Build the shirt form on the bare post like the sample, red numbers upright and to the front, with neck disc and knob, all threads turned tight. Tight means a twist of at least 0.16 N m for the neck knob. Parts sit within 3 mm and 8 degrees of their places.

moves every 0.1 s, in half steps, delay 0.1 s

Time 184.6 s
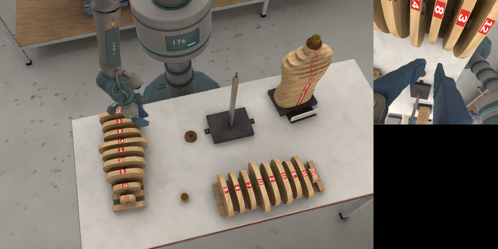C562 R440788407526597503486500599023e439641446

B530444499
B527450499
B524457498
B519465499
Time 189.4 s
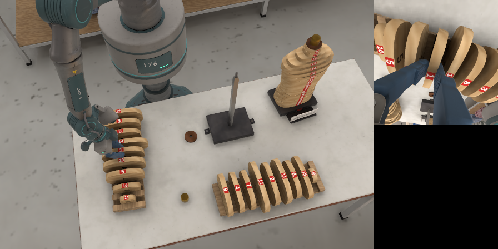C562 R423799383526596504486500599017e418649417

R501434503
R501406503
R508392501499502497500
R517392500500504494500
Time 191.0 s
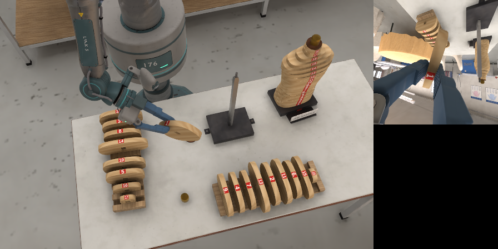C562 R484730374585544470541482590017e438618440

R614404495504532441500
R613404497503532443500
R613404503503532443500
R610406509503532443500
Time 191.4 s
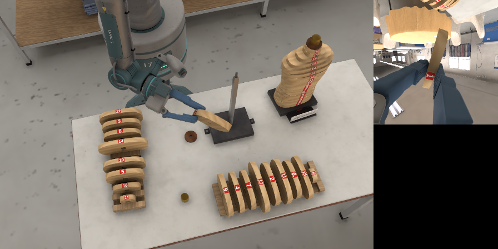C562 R507710373586510451549462578017e452616442

R607412518505534444500
R604420530507536443500
R593436543509538443500
R577454556513538445500
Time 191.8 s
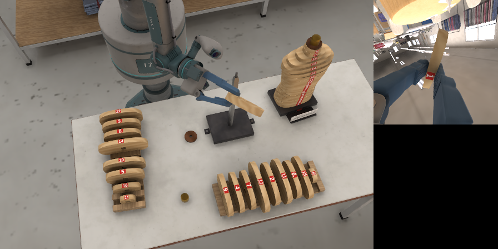C562 R529693377570481431547439564017e475616450

R557480569518538447500
R539504582524538449500
R519534595530538451500
R500558605533536453500
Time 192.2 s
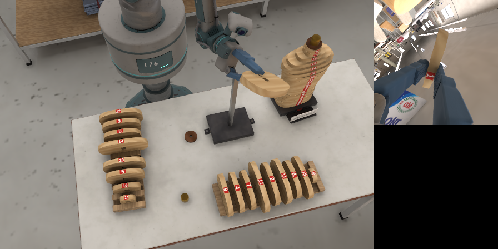C562 R541690391539472412534416542017e497618467

R481578610534534457500
R469588608534532462500
R462594599530530467500
R460590587526528472500
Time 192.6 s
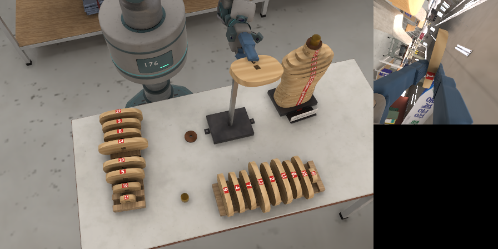C562 R537707413511488401513402514017e512623485

R466570564519522479500
R475544542514516486500
R486522520
R493508508
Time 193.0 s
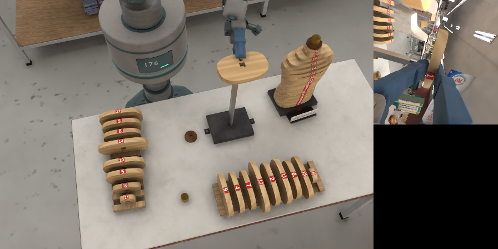C562 R532720425497499400500400501017e517627492

hold
hold
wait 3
R495496502
hold
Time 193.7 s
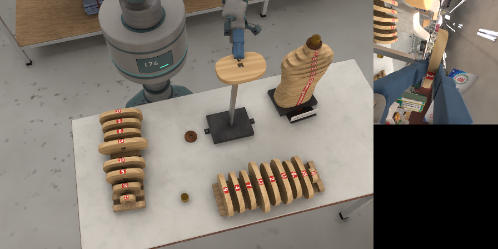C562 R531720425496500400500400500017e517627493

hold
R497498501
hold
R496498500
R496498500
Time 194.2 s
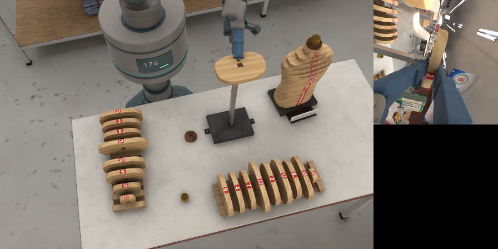C562 R531720425496500400500400500017e517627492

R494500500
R492504499
R490506498498502499500
R489510500
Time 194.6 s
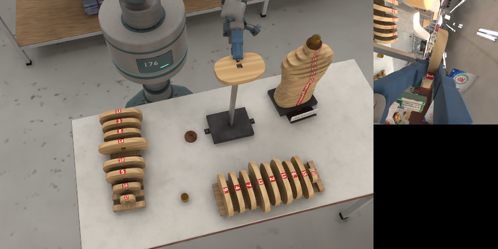C562 R530721425496500400500400500017e519628492

R493514502
R496522500
R496526500
R496530500
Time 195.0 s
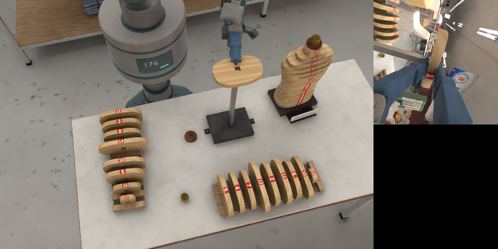C562 R529726424495499400500400501017e523633491

R497536501
R497548501
R497564501
R498584499500500500500
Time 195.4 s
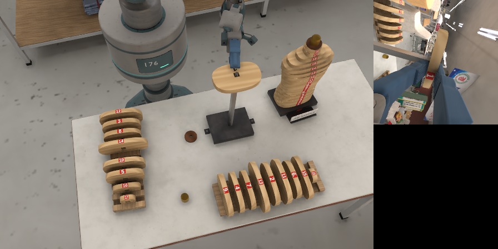C562 R529735425495499400500400501017e530643490

R497598501
R497606501
R497608501
R497608501
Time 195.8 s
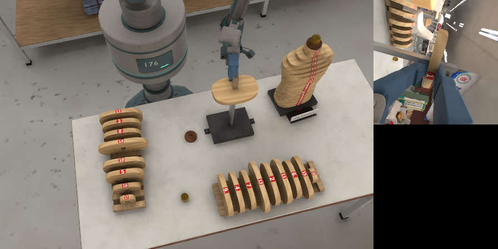C562 R529756424495499400500400501017e541666489

R497608501
R497610501
R497608501
R497608501
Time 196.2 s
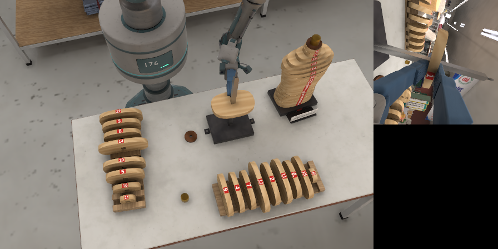C562 R529779424495499400500400501017e547690488

R497598501
R498584499
R498562499
R497540501
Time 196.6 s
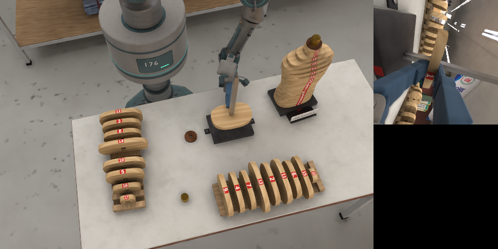C562 R529799424495499400500400501017e547708488

R498520499
hold
R497498501
hold
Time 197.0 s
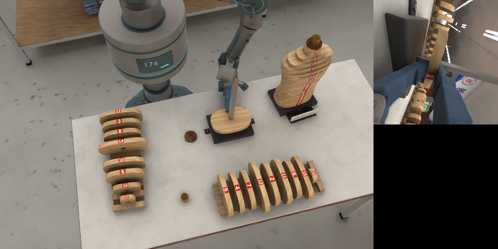C562 R529804424495500400500400500017e547710488

hold
R497496501500500500510
R497496501500500500506
hold
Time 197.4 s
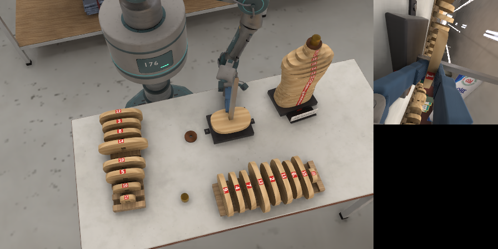C562 R529803424495500400500400500026e547710488

hold
hold
R499496502
hold
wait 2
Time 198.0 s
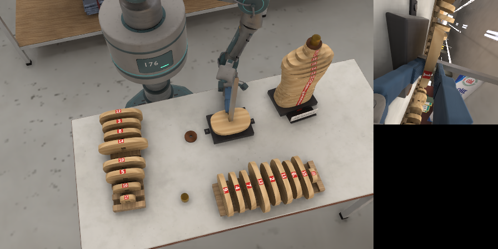C562 R529804424495501400500400499025e547710488

hold
R500496506
R499496514
R501494530
R505492549501498503500
R517482543509492510500
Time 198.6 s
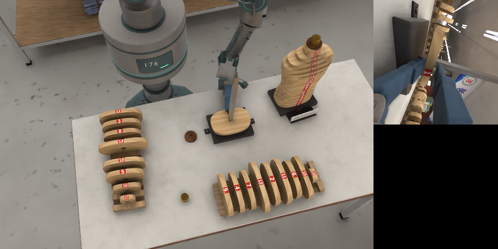C562 R530803429496501400501400499024e547710494

R536468525521484523500
R555454498534476533500
R569444482545470539500
R579436473549464540500
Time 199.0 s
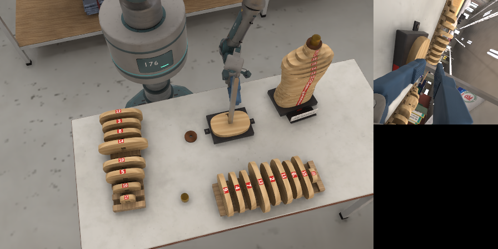C562 R541795431509523403523405479023e547686493

R584432466550458537500
R585432458550454532500
R584434449549448530500
R582438439545444528500
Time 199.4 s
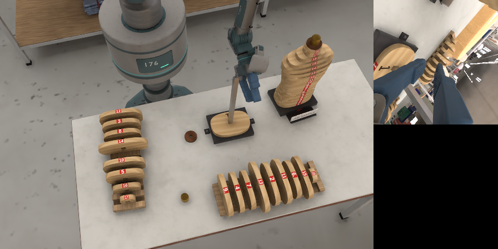C562 R559782422527559424555425462023e531650475

R575446428539440526500
R564458413537438527500
R549472397533438530500
R528486389527442530500
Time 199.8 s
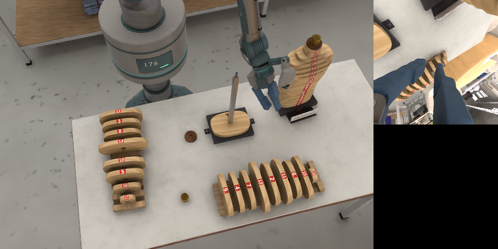C562 R572773404538582457582449476023e512636457

R511502395520452527500
R500512401513462527500
R496518395508466529500
R481528383502464533500
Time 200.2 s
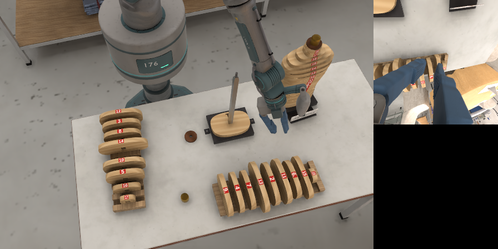C562 R573775382530593477595469499023e508644442

R468540378496466537500
R462542382490472537500
R467534408488480530500
R475522439490488520500
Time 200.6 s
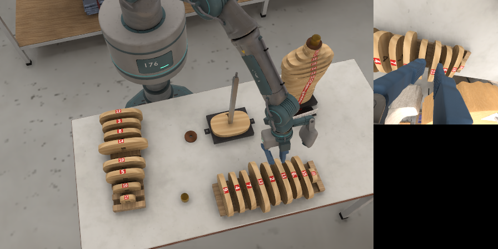C562 R566784359510597478598495519023e510662430

R486510469492494510500
hold
R500498500497500501500
hold
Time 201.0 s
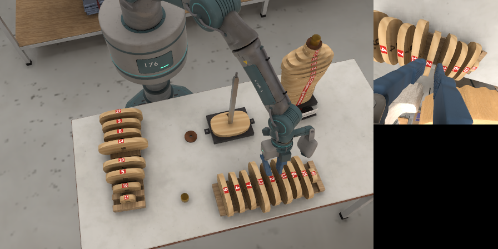C562 R564785354506597475598500522023e510666429

hold
R497500501
R496502500
R494504498
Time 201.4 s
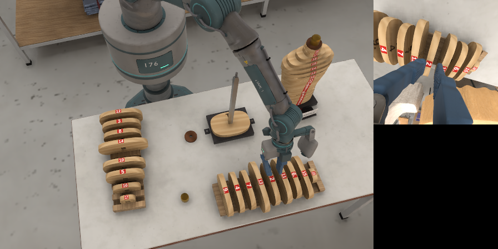C562 R564786354505597475598500522023e510667428

R493508495
R494514493
R494520493
R498526495
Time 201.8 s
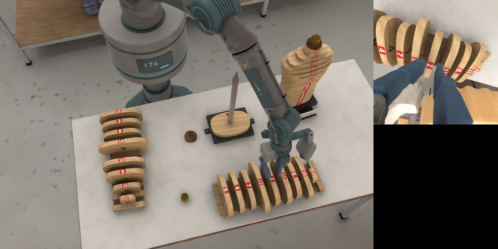C562 R563789353505597475598500522023e510670427

R499530497
R499534497
R499530497
R496524499
